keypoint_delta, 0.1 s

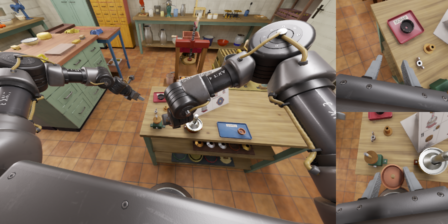R 22 483 340, -9 86 50, 98 -1 20, 53. L -196 542 576, 36 82 44, 77 0 -64, 47. Base. Camera 647, 0 77 63, 100 0 0

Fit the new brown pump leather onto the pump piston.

R458496538491500491479501503 L501500500 B500500500
